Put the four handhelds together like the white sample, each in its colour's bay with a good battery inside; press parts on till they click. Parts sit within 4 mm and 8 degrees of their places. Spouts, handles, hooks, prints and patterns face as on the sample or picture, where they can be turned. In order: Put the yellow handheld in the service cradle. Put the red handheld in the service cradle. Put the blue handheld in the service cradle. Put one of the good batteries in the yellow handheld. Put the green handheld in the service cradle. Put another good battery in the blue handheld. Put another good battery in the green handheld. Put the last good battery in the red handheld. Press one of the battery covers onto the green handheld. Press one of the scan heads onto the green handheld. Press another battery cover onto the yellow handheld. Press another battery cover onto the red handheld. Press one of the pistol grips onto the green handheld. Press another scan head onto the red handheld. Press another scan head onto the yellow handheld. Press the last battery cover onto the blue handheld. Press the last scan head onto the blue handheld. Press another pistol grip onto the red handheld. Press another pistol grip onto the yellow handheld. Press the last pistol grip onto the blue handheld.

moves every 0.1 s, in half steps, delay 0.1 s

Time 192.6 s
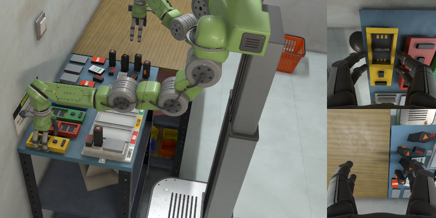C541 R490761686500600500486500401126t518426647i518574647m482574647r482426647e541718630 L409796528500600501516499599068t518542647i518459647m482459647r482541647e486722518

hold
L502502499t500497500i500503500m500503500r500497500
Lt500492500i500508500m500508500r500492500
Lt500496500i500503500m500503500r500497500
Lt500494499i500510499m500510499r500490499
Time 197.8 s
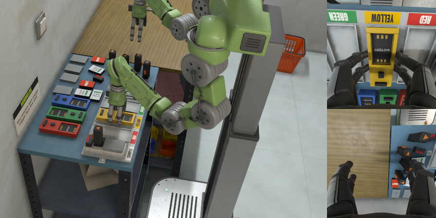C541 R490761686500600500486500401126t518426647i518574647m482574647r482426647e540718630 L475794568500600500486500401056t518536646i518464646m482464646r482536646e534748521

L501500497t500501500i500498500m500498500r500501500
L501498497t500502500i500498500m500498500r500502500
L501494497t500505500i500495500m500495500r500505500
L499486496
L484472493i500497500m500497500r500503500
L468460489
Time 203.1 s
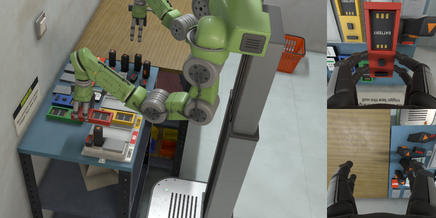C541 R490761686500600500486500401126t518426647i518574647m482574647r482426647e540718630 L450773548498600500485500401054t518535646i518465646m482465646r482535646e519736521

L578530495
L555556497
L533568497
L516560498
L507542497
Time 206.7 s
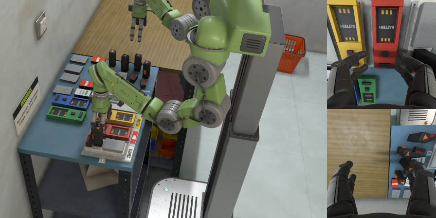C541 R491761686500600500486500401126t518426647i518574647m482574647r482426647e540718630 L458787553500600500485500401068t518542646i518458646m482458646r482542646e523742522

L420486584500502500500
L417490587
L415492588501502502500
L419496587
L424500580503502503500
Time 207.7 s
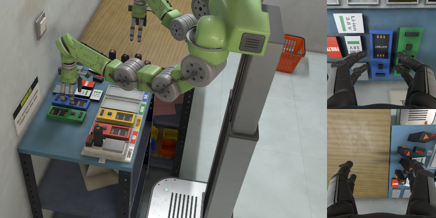C541 R490761686500600500486500401126t518426647i518574647m482574647r482426647e541718630 L424787589501600499482499402068t518542646i518458646m482458646r482542646e489722547

hold
hold
hold
L501506497
L502514499
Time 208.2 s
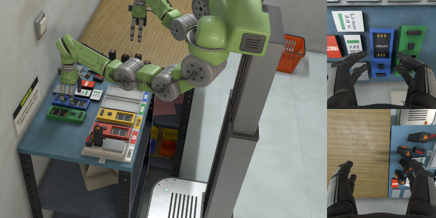C541 R490761686500600500486500401126t518426647i518574647m482574647r482426647e541718630 L424788589500600500482500402068t518542646i518458646m482458646r482542646e489722547

L502526499
L502534499
L502530499
L502520499
hold
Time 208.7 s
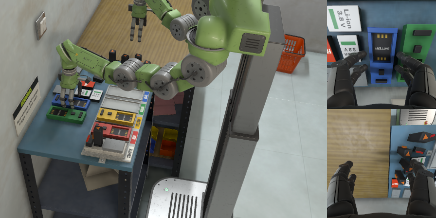C541 R490761686500600500486500401126t518426647i518574647m482574647r482426647e541718630 L424795589500600500482500402068t518542646i518458646m482458646r482542646e488723548

hold
L503498497
hold
Lt500497500i500503500m500503500r500497500
L503500497t500492500i500509500m500509500r500492500
L503502497t500499500i500502500m500502500r500498500
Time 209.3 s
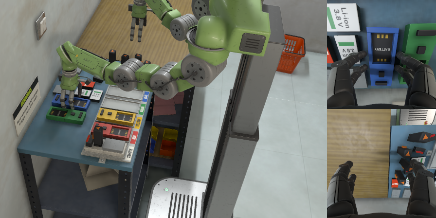C541 R490761686500600500486500401126t518426647i518574647m482574647r482426647e541718630 L424796589500600500482500402062t518539646i518461646m482461646r482539646e489723548

Lt500493499i500510499m500511499r500489499
Lt500485498i500522496m500521496r500478496
Lt500476494i500533490m500533490r500466490
L502498499i500533490m500533490
hold
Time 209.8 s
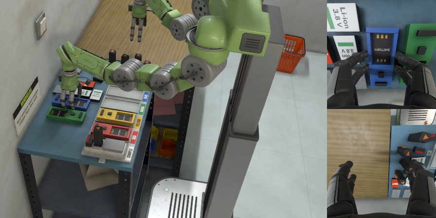C541 R490761686500600500486500401126t518426647i518574647m482574647r482426647e541718630 L424797589500600500482500402054t518535646i518465646m482465646r482535646e489723548

hold
L503492497
L506486498
L514470503
L530458510500498500500
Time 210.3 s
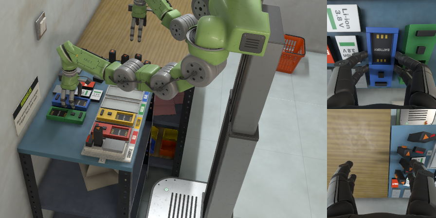C541 R490761686500600500486500401126t518426647i518574647m482574647r482426647e541718630 L425794589500600500482500402054t518535646i518465646m482465646r482535646e490724548

L560454521e541528501
L588464531500498500500
L610476542
L620482546500498500500
L625488549
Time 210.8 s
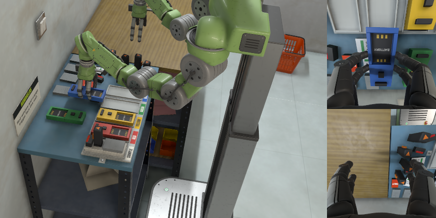C541 R490761686500600500486500401126t518426647i518574647m482574647r482426647e541718630 L447786599499600500484500401054t518535646i518465646m482465646r482535646e505732547

L625492547499498498500
L620494546501498497500
L612498543
L592506536
L568514524499498498500
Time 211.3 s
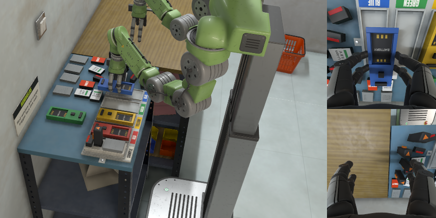C541 R490761686500600500486500401126t518426647i518574647m482574647r482426647e540718630 L476786610499600500485500401054t518535646i518465646m482465646r482535646e521735548

L539514512
L517512504
L504506500
hold
hold
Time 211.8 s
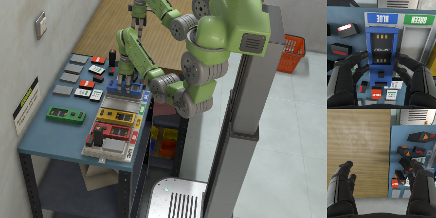C541 R490761686500600500486500401126t518426647i518574647m482574647r482426647e540718630 L481789613500600500486500401054t518535646i518465646m482465646r482535646e523736548

hold
L503506497
L504514499
L504516499
L501512497
L501510497
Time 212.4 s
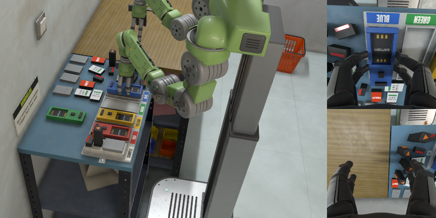C541 R490761686500600500486500401126t518426647i518574647m482574647r482426647e540718630 L481792613500600500486500401054t518535646i518465646m482465646r482535646e523738548

L501510497
L503510497
L503510497
hold
hold
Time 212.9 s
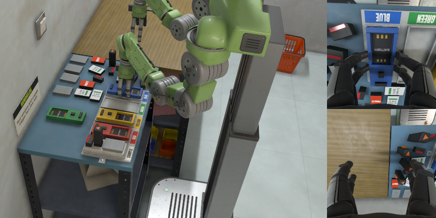C541 R490761686500600500486500401126t518426647i518574647m482574647r482426647e540718630 L481795613500600500486500401054t518535646i518465646m482465646r482535646e523738548

hold
Lt500489498i500517497m500517497r500483497
L501498497t500500501i500501500m500501500r500499500
Lt500501500i500499500m500499500r500501500
Lt500501500i500499500m500499500r500501500
Lt500501499i500499500m500499500r500501500
L502498499t500502500i500498500m500498500r500502500
L502492499t500509500i500491500m500491500r500509500
L499484498t500508500i500492500m500492500
L491470495t500505500r500506500
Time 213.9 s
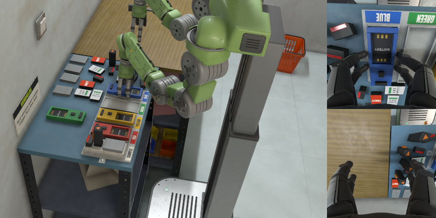C541 R490761686500600500486500401126t518426647i518574647m482574647r482426647e540718630 L481793613500600500486500401072t518544646i518456646m482456646r482544647e523738548

L475460491i500498500m500498500r500502500
L444462484
L415474476
L392486472
L385498471
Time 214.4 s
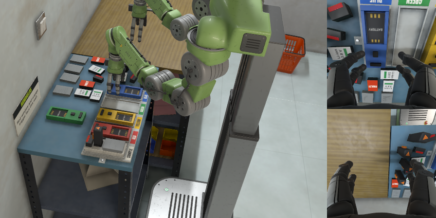C541 R490761686500600500486500401126t518426647i518574647m482574647r482426647e540718630 L464786608501600500486500401075t518545646i518454646m482454646r482546647e514732550

L403510474
L433518479
L465516488
L489512494
L501506497
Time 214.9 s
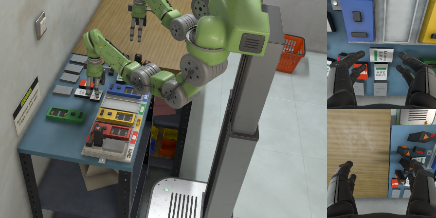C541 R490761686500600500486500401126t518426647i518574647m482574647r482426647e541718630 L448790604501600500486500401075t518545646i518454646m482454646r482546647e504729551

hold
hold
hold
L501504497e500492500
L504512499
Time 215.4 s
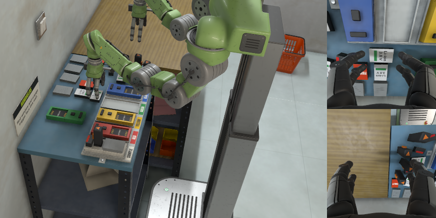C541 R490761686500600500486500401126t518426647i518574647m482574647r482426647e540718630 L448790604500600500486500401075t518545646i518454646m482454646r482546647e504729551

L504524499
L504536499
L501530497
L501518497
L501506497
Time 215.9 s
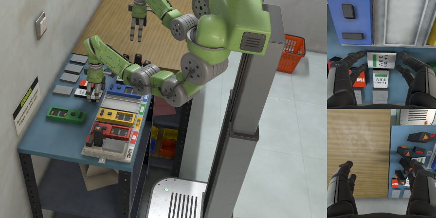C541 R490761686500600500486500401126t518426647i518574647m482574647r482426647e541718630 L448797605500600500486500401075t518545646i518454646m482454646r482546647e504730551

hold
hold
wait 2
L501500497t500494500i500506500m500506500r500494500
L501502497t500489500i500511500m500511500r500489500
Lt500495500i500507500m500507500r500493500
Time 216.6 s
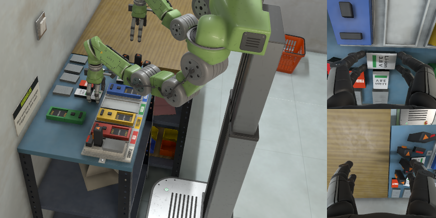C541 R490761686500600500486500401126t518426647i518574647m482574647r482426647e541718630 L448798605500600500486500401066t518541646i518458646m482458646r482541647e504731551

Lt500490499i500516498m500516498r500485498
Lt500482497i500526495m500526495r500475495
Lt500481496i500528494m500528494r500473494
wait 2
L504494499
L504484499500502500500
L506464493501506502500
L512446487501514502500
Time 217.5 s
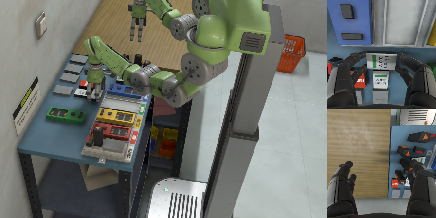C541 R490761686500600500486500401126t518426647i518574647m482574647r482426647e541718630 L449795604500600500484500401063t518539646i518460646m482460646r482539646e505730551

L527438470500534500500
L543442452499556498500
L561458432499578498500
L573476419500594500500
Re498498501 L580490410498604501500e569548431
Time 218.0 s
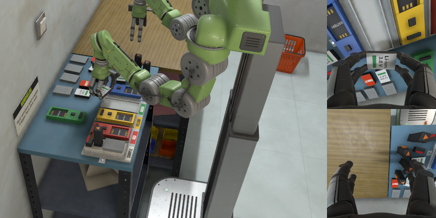C541 R490761686500600500486500401126t518426647i518574647m482574647r482426647e541718630 L461783591499600501435500424063t518539646i518460646m482460646r482539646e517736539

L582496409497608499500
L579500412497604499500e569526431
L571506420497596499500e568510434
L558514436497578499500
L543520452497556497500
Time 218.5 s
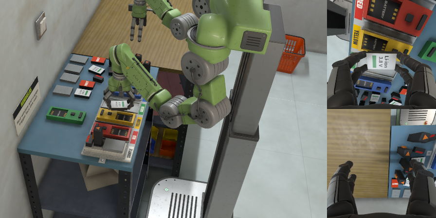C541 R490761686500600500486500401126t518426647i518574647m482574647r482426647e541717630 L479783571499600501400499500063t518539646i518460646m482460646r482539646e535743521

L524520473497530499500
L509514490499512498500
L503508497499504498500
hold
hold
